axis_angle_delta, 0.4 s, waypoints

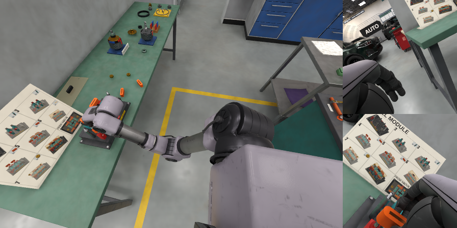R 587 -270 952, 18 2 -98, 98 1 18, 14, tips 15 32 124, 22 62 125, 5 62 125, -12 42 56, -28 39 51. L 229 275 798, 30 -14 -94, -95 -10 -29, 42, tips 15 -18 124, 23 -75 125, 5 -75 125, -13 -76 122, -34 -76 109. Base. Camera 173 -67 1527, 10 -51 -86, -98 -19 0

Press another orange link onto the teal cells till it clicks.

right position: 0.1 -0.1 -1.3; rotation: 0.01 0.14 -0.99 0.5; gripper: 0.0; thumb: 0.3 2.8 -1.2; index: -0.1 -1.4 -0.5; middle: 0.0 -1.2 -0.5; ring: 0.0 -0.1 0.1; little: 0.0 0.0 0.1
left gripper: 4.2; thumb: 0.0 0.0 0.0; index: 0.0 0.0 0.0; middle: 0.0 0.1 0.0; ring: 0.0 0.0 0.0; little: 0.0 0.0 0.0
base: 0.0 0.0 0.0
